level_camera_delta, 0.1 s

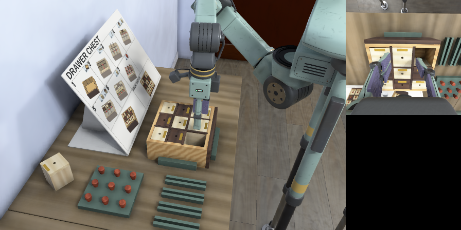R 75 607 704, 0 100 0, -20 0 -98, 59. Base. Camera 720, 0 65 76, 100 0 0

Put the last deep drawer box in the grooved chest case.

R500500499500500500500 B502502534
